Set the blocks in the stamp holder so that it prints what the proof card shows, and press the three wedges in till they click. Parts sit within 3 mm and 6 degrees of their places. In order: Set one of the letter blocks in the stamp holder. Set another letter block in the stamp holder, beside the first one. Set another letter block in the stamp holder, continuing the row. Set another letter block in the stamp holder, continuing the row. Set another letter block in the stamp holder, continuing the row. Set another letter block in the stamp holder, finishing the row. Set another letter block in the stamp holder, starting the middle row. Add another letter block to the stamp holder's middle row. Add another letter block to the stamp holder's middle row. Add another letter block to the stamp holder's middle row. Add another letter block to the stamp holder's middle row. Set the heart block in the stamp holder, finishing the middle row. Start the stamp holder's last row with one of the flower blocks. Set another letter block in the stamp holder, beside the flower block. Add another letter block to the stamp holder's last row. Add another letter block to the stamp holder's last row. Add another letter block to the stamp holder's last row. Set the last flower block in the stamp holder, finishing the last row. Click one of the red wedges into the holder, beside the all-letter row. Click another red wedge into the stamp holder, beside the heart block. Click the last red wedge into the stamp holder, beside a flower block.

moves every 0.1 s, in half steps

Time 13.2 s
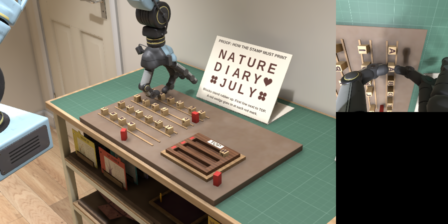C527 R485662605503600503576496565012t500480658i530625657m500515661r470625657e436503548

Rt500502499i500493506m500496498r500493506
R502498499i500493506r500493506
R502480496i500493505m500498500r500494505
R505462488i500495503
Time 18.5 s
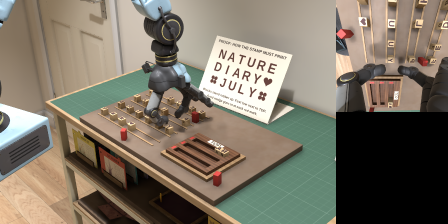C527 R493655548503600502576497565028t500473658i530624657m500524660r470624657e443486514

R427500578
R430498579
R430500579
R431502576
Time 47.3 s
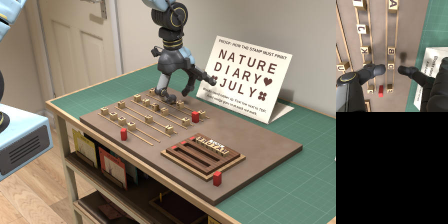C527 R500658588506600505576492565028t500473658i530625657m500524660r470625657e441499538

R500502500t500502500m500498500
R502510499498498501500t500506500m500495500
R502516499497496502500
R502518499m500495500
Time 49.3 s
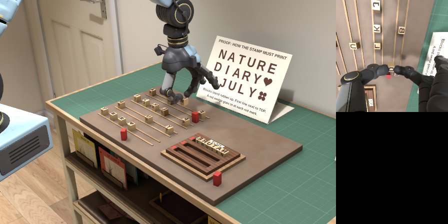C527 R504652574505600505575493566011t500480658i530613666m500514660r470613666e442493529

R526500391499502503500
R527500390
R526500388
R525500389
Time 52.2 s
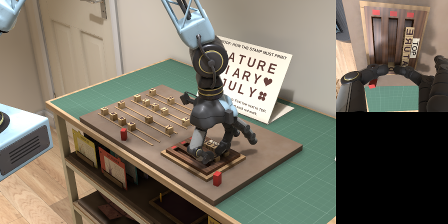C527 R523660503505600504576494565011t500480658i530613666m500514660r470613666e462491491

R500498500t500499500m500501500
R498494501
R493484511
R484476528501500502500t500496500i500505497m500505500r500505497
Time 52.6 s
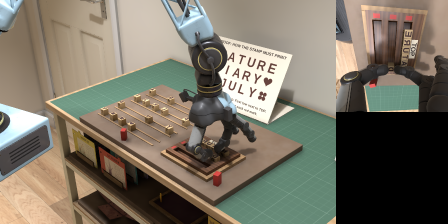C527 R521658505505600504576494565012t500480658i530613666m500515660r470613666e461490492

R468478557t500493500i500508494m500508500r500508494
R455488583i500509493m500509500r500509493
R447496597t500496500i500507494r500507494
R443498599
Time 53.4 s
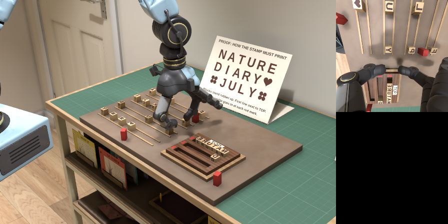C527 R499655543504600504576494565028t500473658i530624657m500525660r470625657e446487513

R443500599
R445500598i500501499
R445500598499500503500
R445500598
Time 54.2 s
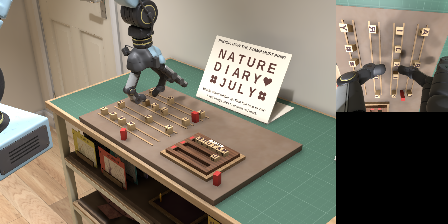C527 R475655586503600502576496565028t500473658i530623659m500525660r470625657e429490536

R447502597
R448504591
R461512568
R474518543
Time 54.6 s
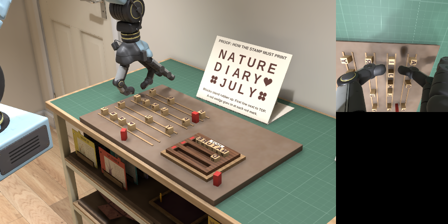C527 R465657602503600502576496565028t500473658i530623659m500525660r470625657e421495546

R489514520
hold
Ri500503497
hold
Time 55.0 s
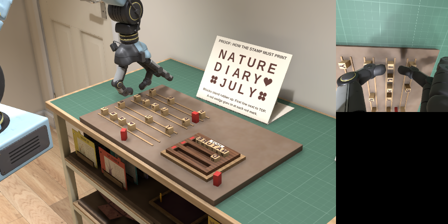C527 R464658604503600502575496565028t500473658i530623659m500525660r470625657e421496548

R502502499t500502500i500502498m500498500
R502508496t500505500m500495500
R502516492
R503520494t500504500m500495500
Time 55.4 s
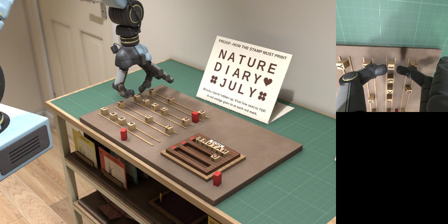C527 R465660603503600502575496565021t500476658i530622660m500521660r470625657e422497548

R501516497t500503500m500495500
R500508500t500503500m500495500
Rt500503500m500495500
R500500500t500504500m500495500
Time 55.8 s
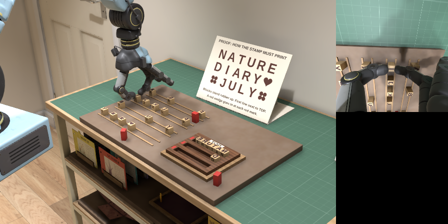C527 R465662603503600503575496565012t500480658i530622660m500515660r470625657e423498549

Rt500504500m500495500
Rt500500499i500502498m500498499
Ri500499500m500498498r500497503
Ri500498501r500495504
Ri500498501r500495504
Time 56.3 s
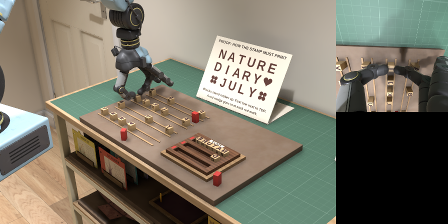C527 R465662603503600503575496565011t500480657i530616664m500514659r470621660e423498549

R499498498t500502500i500501499m500498500r500496503
R501480497i500503498r500495504
R505462493r500494504
R520452466t500502499
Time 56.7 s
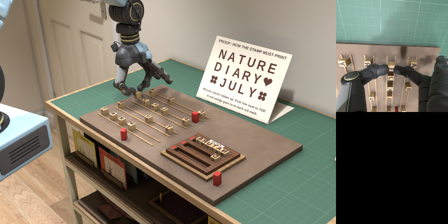C527 R466657602503600503575496566010t500480658i530617664m500514660r470615665e422496547

R535456436m500497499r500497502
R548472415r500499501
R554490405
R555500402
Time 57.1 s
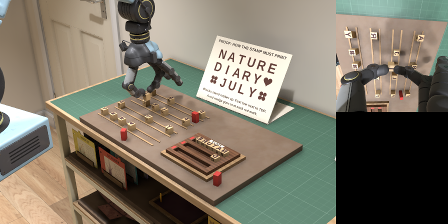C527 R476652583503600503575496566010t500480658i530618663m500514660r470613666e426489535

R555500402
R554500400498500501500
R554500400
R555500402
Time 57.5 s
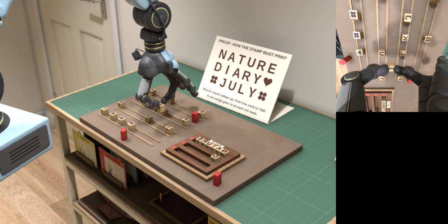C527 R488652562503600503575496566010t500480658i530618663m500514660r470613666e435486524

R555500402
R555500402
R554500400
R555500402
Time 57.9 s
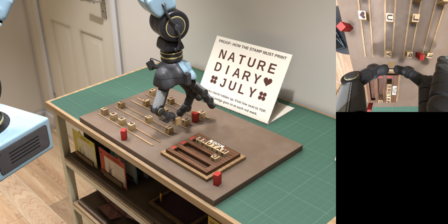C527 R498652544502600503575496566010t500480658i530618663m500514660r470613666e442485513

R555500402
R555500402
R553500403
R553502403497502499500e530506460
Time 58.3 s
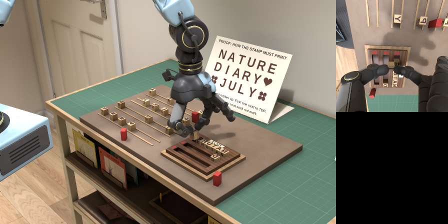C527 R512652521503600503575496566010t500480658i530618663m500514660r470613666e450485502

R550506410e532510463
R538516433e533512472
R522522458e528514484
R510516481e516510496
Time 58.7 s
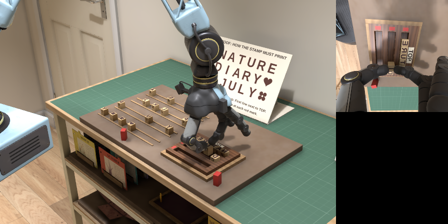C527 R519656508502600502576497565010t500480658i530618663m500514660r470613666e457488495

Re504504502
hold
hold
hold
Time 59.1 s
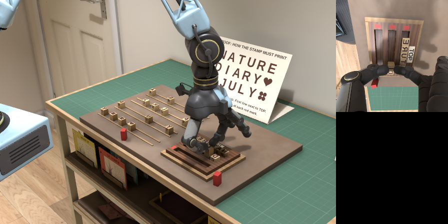C527 R519656508503600502576497565010t500480658i530618663m500514660r470613666e457488496

R502504499502500499500
R502508496503500498500
R502510496503500498500
R501510497
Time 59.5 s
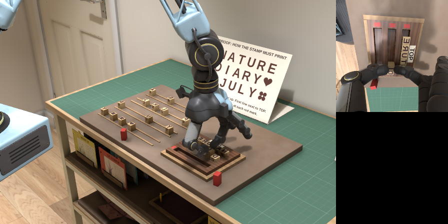C527 R519657507504600504576495565010t500480658i530618663m500514660r470613666e459489494

R500510500
R500512500
R502510499
R502506496
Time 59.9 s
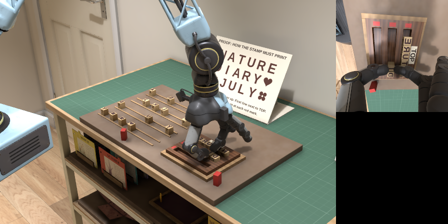C527 R520660507504600504576495565010t500480658i530618663m500514660r470613666e461490494

hold
hold
R500502500
hold
Rt500501500m500497498
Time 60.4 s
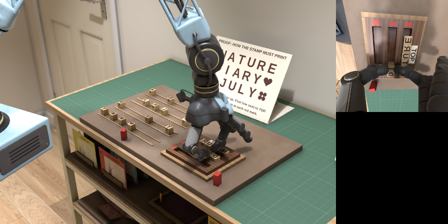C527 R520660507504600504576494565010t500480658i530618663m500514660r470613666e461490493

R500500500m500499499
Rt500499500m500501500
R500498500
R498496501m500501500
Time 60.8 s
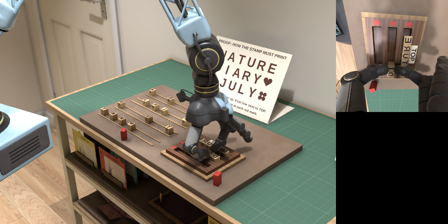C527 R520659507504600504576495565011t500480658i530618663m500515660r470613666e461490493

R497486511t500497500i500502498m500505500r500503498
R492476526t500494500i500504496m500508500r500507494
R480478553t500493500i500505495m500509500r500509493
R467488583t500495500i500505496r500508493
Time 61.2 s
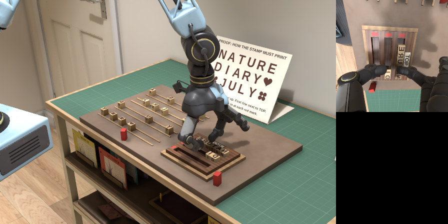C527 R517656515504600504576494565024t500474658i530621659m500522660r470620661e457488496

R462496602t500498500r500506495
R459498606i500502498
R458498604r500502498
R458500604
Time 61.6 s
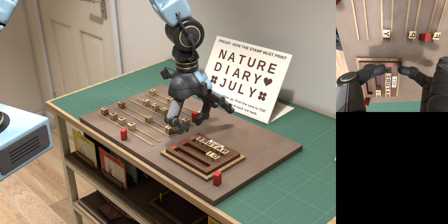C527 R508655537504600503576495565028t500473658i530621660m500524660r470624657e450488509

R459500606i500505496
R459500606i500505496
R458500604r500501500
R458500604
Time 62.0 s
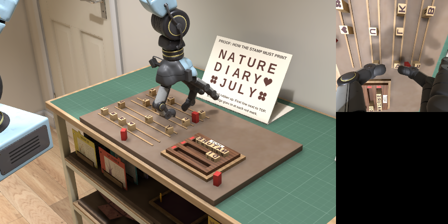C527 R499655560504600503576495565028t500473658i530624657m500524660r470625656e443489522

R461500605
R461500605501498502500
R459500606
R458500604500500500500
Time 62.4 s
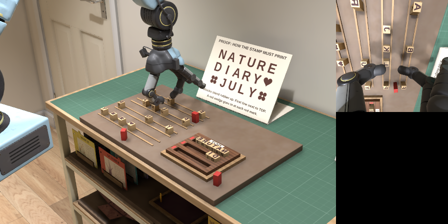C527 R491655579503600503575496566028t500473658i530625657m500524660r470625657e437493534

R459498606500500500500
R458500604
R462502602
R462502600e466528554
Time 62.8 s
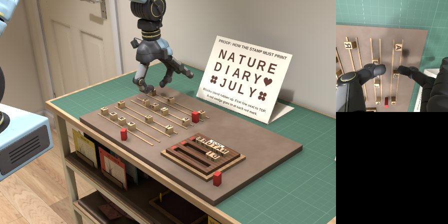C527 R482655601503600502576496565028t500473658i530625657m500524660r470625657e430498545

R469510580e476528546
R478518554
R491514524
R497506506
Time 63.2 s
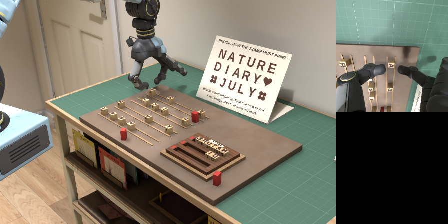C527 R477658614503600502576496565028t500473658i530625657m500524660r470625657e426503553

R500500500
hold
hold
hold
R500508500t500503500m500497500
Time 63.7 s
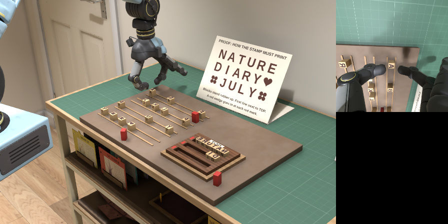C527 R477658614503600503575496565028t500473658i530625657m500524660r470625657e426503553

R501516502t500505500m500495500
R501520502m500495500
R502516499t500504500m500495500
Rt500503500m500495500
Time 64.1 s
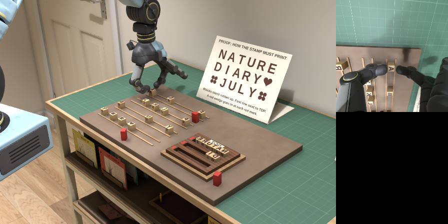C527 R477662614503600503575496565018t500478658i530625657m500519660r470625657e427505555

R500504500t500503500m500495500
Rt500503500m500495500
Rt500504500m500495500
Rt500500499i500499501m500498499
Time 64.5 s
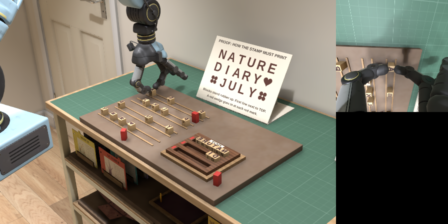C527 R477662614503600503575496565012t500480659i530625657m500515661r470625657e428505555

Rt500500499i500497503m500498498r500497502
Ri500495504r500495504
Rt500502499i500495504m500497499r500495504
R499496498i500496503r500499501
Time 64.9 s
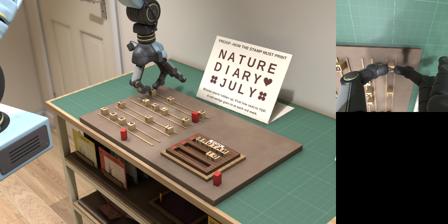C527 R477662614503600503575496565011t500480658i530620661m500514660r470616665e428505555

R499480498i500494504r500502499
R503460494i500494505
R515448466r500501499
R526448432
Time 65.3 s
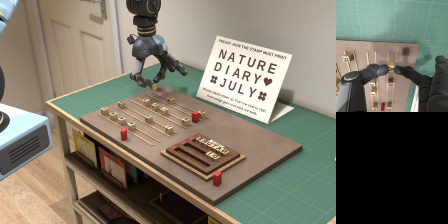C527 R479654609503600503575496566010t500480658i530614666m500514660r470618663e426500550

R534468407i500499501r500498501
R537488399i500501499m500497499
R539500395r500497502
R540500392t500502499i500502498r500496502
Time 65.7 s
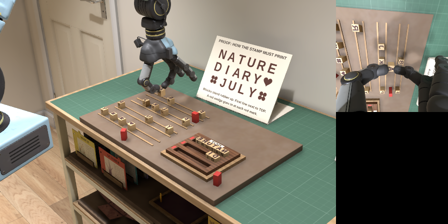C527 R487651588503600503575496566010t500480658i530614665m500514660r470615665e431493538

R539500390498500501500i500499500r500497502
R538500393
R538500393
R538500393
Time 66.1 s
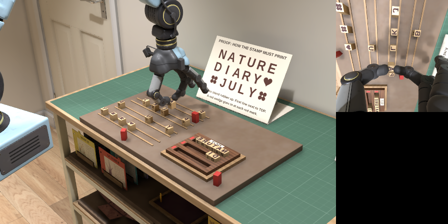C527 R496651565503600503575496566010t500480658i530613666m500514660r470613666e437488526

R540500392
R541500394
R538500393
R538500393
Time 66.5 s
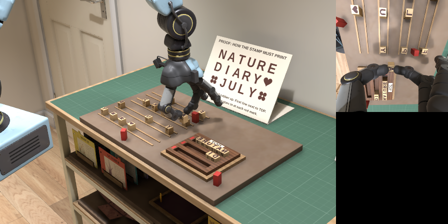C527 R504651542503600503575496566010t500480658i530613666m500514660r470613666e444486514

R538500393
R540500392
R539504395
R536508401
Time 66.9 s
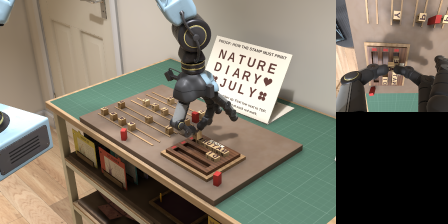C527 R513652519503600503575496566010t500480658i530613666m500514660r470613666e450485502

R526520428
R515526457497502499500
R506520483
hold
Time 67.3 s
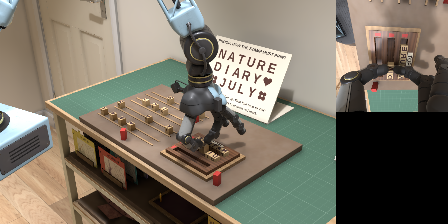C527 R516656511503600502576496565010t500480658i530613666m500514660r470613666e456488498

hold
hold
hold
R501504497
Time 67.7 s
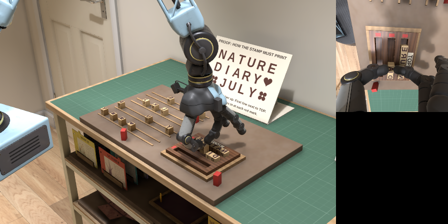C527 R516656511503600502576496565010t500480658i530613666m500514660r470613666e455488498

R502508496502498499500
R502510499
R500510500
R498512501
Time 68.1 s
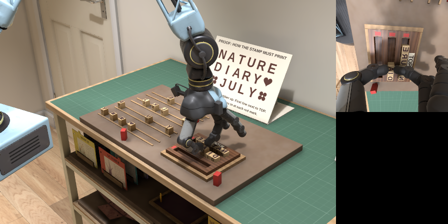C527 R516658511503600503575496566010t500480658i530613666m500514660r470613666e457489497

R500512500
R502510496
R502506496
hold
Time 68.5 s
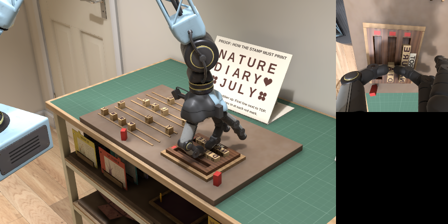C527 R517660510503600503575496566010t500480658i530613666m500514660r470613666e459490497

hold
Rt500501500i500499501
R500498500i500500501m500499500
Rt500499500i500500499m500501500
R498494501i500500499
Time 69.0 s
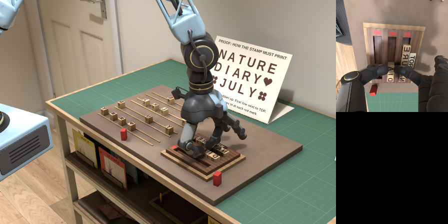C527 R517659510503600503575495566010t500480658i530613666m500514661r470613666e459490497

R493484511t500498500m500502500
R480476525t500496500i500506496m500506500r500505497
R459480553t500493500i500508494m500509500r500508494
R442488577i500509494m500509500r500509493
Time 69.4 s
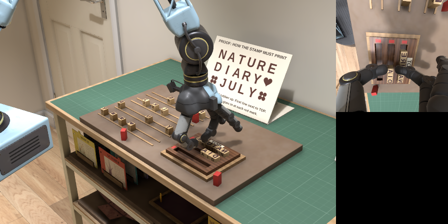C527 R512656516503600503575495566019t500476658i530617663m500519660r470617664e453487500

R433496589t500496500i500507495r500507494
R430500591t500499500
R431500590i500501499
R430500591i500501499r500502498
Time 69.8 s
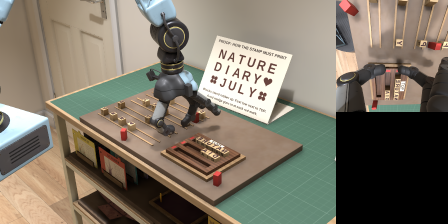C527 R497655535504600503575496566028t500473658i530624658m500524661r470623658e444485511

R430498591
R430498591501500502500r500501499
R431500590
R431502590
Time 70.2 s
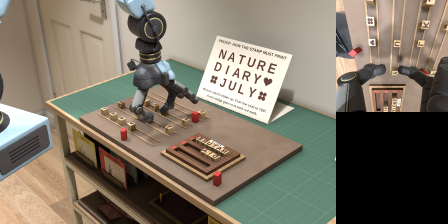C527 R484655552503600503576496565028t500473658i530623659m500525661r470625657e434485522

R430500591e447506553
R430498591e446506551
R430498591e450508545
R431500590
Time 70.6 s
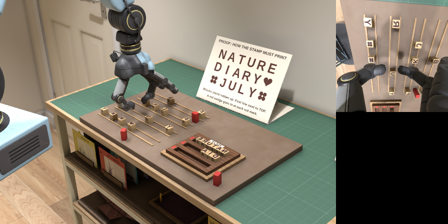C527 R467655573503600502576496565028t500473658i530623659m500525661r470625657e422486533

R431502590
R435504583
R450512563i500502498
R470518540
